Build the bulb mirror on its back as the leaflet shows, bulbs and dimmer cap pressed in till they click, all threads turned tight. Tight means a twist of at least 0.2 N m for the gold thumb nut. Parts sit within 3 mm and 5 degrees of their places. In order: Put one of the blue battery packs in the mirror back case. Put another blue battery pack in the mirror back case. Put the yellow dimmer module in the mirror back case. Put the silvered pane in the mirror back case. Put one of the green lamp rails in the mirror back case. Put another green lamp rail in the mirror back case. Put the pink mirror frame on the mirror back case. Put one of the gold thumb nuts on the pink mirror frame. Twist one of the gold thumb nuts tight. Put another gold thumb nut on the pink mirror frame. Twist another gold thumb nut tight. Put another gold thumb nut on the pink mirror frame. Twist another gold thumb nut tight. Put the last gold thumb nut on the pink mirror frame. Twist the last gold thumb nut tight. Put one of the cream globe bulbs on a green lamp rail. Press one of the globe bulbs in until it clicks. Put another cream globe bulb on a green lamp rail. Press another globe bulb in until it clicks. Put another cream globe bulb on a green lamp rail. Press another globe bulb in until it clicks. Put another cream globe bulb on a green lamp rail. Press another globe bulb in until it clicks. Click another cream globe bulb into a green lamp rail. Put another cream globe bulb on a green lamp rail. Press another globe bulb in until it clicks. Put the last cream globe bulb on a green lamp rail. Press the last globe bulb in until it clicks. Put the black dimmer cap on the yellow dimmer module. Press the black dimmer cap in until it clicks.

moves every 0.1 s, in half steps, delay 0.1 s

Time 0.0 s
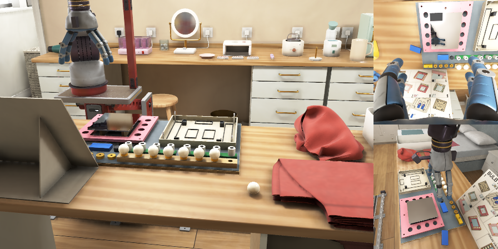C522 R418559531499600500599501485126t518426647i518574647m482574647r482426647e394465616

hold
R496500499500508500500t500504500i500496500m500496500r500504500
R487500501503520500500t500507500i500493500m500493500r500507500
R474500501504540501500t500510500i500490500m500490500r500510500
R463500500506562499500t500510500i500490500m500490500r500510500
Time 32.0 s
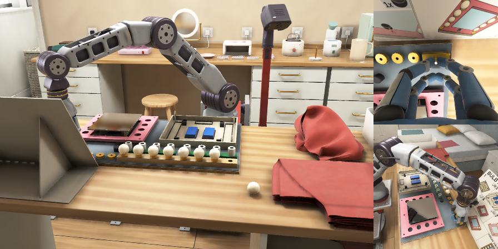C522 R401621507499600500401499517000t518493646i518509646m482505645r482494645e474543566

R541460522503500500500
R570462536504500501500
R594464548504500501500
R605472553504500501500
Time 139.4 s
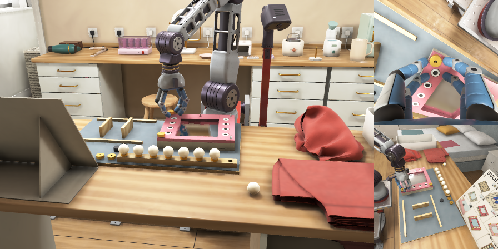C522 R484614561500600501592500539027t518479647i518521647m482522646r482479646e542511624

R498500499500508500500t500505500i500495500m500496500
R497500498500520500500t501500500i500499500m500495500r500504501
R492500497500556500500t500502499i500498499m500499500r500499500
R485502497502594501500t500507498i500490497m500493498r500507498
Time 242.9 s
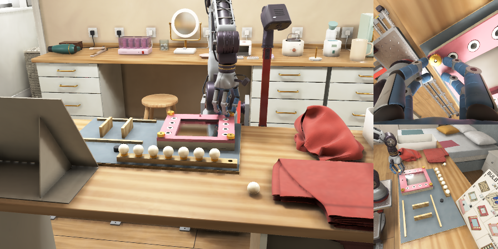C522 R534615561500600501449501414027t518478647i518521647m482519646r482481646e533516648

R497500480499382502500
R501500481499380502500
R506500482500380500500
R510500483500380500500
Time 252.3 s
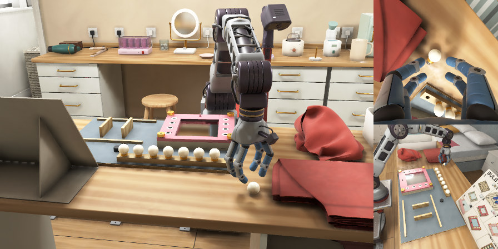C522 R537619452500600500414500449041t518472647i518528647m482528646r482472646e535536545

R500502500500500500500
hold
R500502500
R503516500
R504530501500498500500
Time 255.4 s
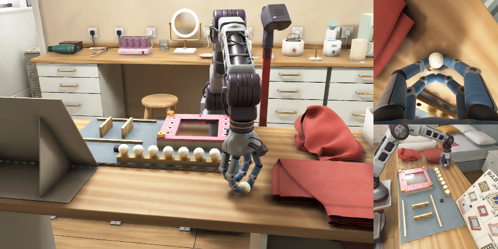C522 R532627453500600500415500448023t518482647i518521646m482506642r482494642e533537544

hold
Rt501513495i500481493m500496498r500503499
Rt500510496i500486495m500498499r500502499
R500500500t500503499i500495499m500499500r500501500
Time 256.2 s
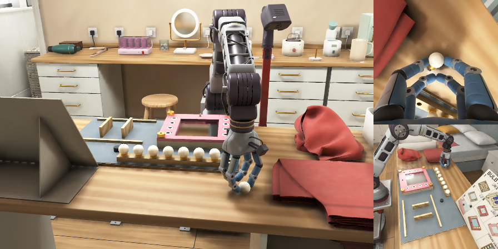C522 R532626453500600500415500448027t518480647i518523647m482508642r482493642e533537544

R500498500500498500500t500497499i500502499m500503500r500497500
R501484498500492500500t500494500i500507500m500511502r500489502
R500468497500480500500t500492499i500509500m500517503r500483503
R500464493497448498500i500507500m500516503r500484503
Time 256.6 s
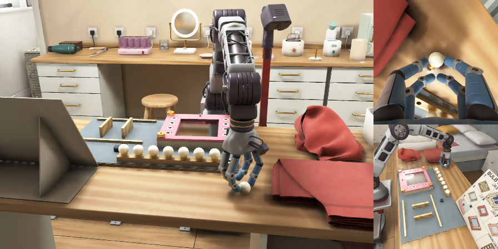C522 R532625453500600500416500445032t518477647i518525646m482511643r482489643e533537544

R501468488495418496500i500503500m500512502r500488503
R501474488496400495500i500499500
R501480486497392493500m500504501r500496501
R501488486499388492500i500498500
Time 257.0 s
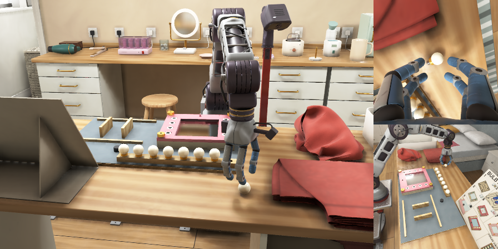C522 R532618451503600498456500410044t518471646i518531647m482527646r482473646e532536545

R502492484501388491500
R502494484503388492500
R502496484503388492500
R504500484505386494500
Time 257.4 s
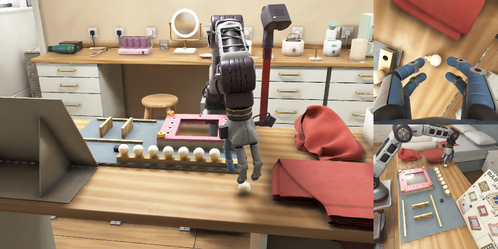C522 R533616448509600504537501407043t518471646i518530647m482529647r482471647e531542539

R504506484506390495500
R503510485506402495500
R503512490505420496500
R502516494504450498500
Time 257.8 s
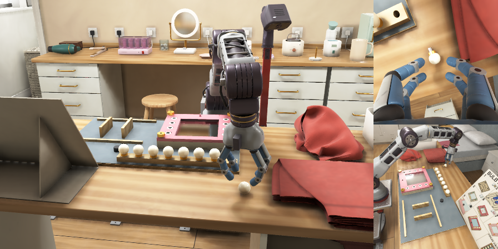C522 R533616445506599515592500461042t518471646i518529647m482529647r482471647e532552530

R500516497503478500500
R498514499500494500500
R501508498
hold
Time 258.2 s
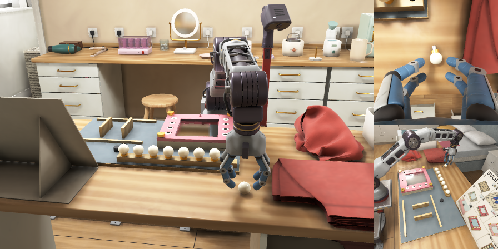C522 R533620444503598518599500484042t518471646i518529647m482529647r482471647e533556528

R500502500
hold
hold
R503512500500490500500
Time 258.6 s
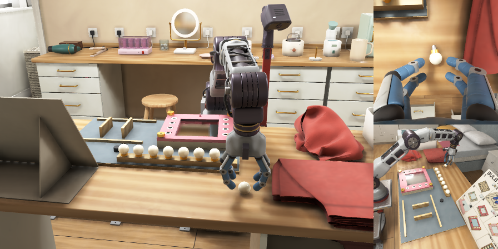C522 R533620444503598518599500484042t518471646i518529647m482529647r482471647e533556528

R504526501500480500500
R504534501500484500500
R502530501
R501520498
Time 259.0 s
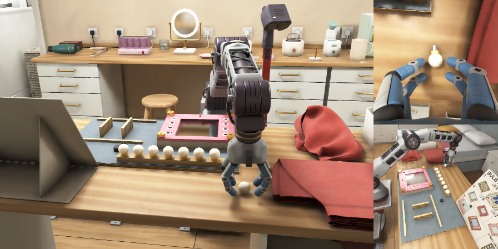C522 R534625444501598518600500493042t518471646i518530647m482529647r482471647e533556527

hold
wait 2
Rt501503500i500496500m500497500r500504500
R498502499t501506500i500493500m500493500r500507500
Rt500509500i500490500m500490500r500510500
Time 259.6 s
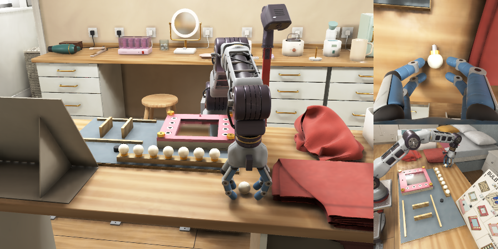C522 R534627444501598518600500493041t518471646i518529647m482528647r482472647e534556527

Rt500510500i500489500m500490500r500510500
Rt500503499i500494498m500494498r500506498
Rt500508497i500485495m500487495r500513495
Rt500515494i500477490m500481491r500520491
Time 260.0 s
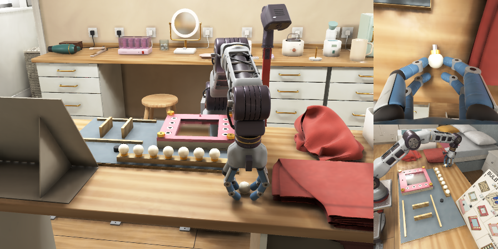C522 R534627444501598518600500493027t518478647i518521647m482517646r482483646e533557527

Rt500517494i500477491m500482492r500518492
Rt500519493i500476490m500487494r500514494
R500496500m500490496r500510496
R500480500
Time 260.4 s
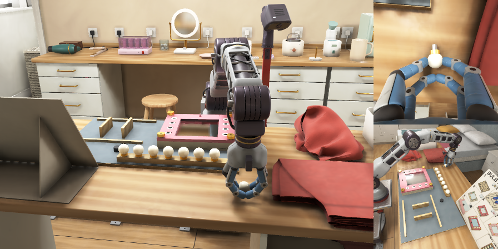C522 R534627444501598518600500493024t518480646i518519646m482506641r482495641e533557527

R498458503497502500500
R485440521489510502500
R470432542482520502500
R456436564475530504500
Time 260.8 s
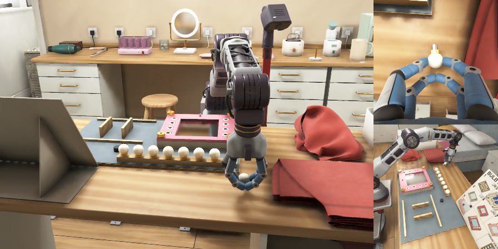C522 R533620445501599514600500490023t518480646i518519646m482506641r482495642e533551531

R448448576470536508500
R442454587465540511500
R439464592463544513500
R438470596464546519500
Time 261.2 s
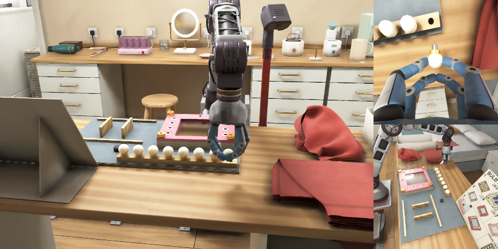C522 R522608460497600492594500465023t518480646i518519646m482506641r482495642e530527558

R440476597468546521500
R443480597468546524500
R443484597468546527500
R445488596472546532500
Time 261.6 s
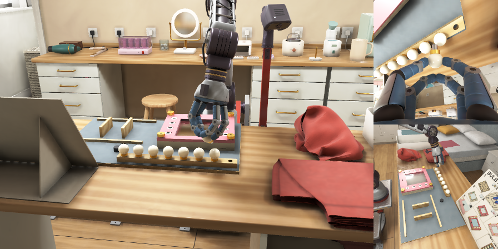C522 R508602480476593471577500436023t518480646i518519646m482506641r482495642e531514588

R447492595477546532500
R446496592478546534500
R446498592480548538500
R447502590484548540500
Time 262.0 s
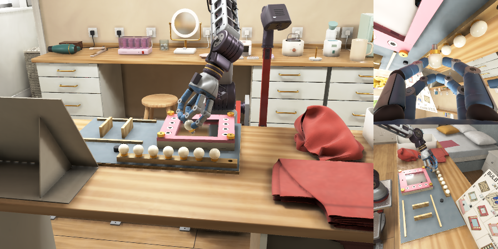C522 R494599503442575468548499412023t518480646i518519646m482506641r482495642e533510609

R448506586488548541500
R453512575490542537500
R462516559494534533500
R476518537498522520500
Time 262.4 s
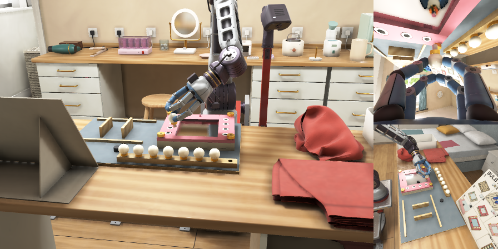C522 R484600521417553484519499402023t518480646i518519646m482506641r482495642e534511606

R491518516500512510500
R498514506
R500508500
hold
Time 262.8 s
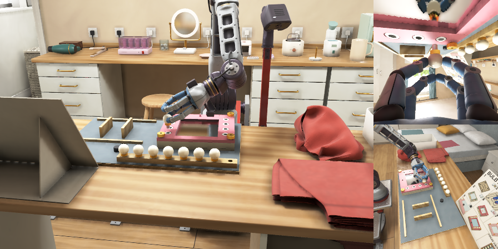C522 R481603525412547490511500401023t518480646i518519646m482506641r482495642e534511602

hold
hold
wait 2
R500486497
R499474494
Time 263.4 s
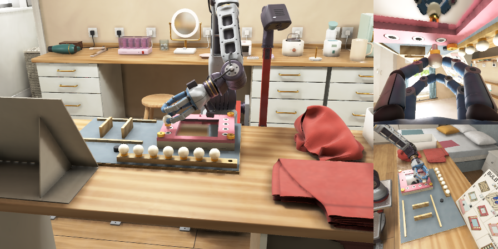C522 R481604525412547490511500401023t518480646i518519646m482506641r482495642e534511602

R501486488498500499500
R503506482
R502514484
R500514493
